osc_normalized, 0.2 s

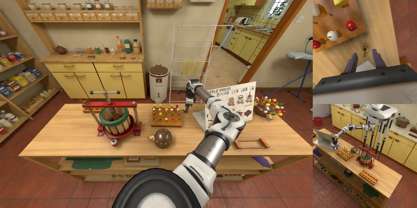R 839 -244 59, 0 0 -100, 98 -18 0, 44. Base. Head 0 44. Camera 252 0 667, 72 0 -69, 0 -100 0

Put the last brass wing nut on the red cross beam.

[0.000, -0.007, -0.076, 0.000, 0.000, 0.028, 0.21, 0.000, 0.000, 0.000, 0.000, 0.000]
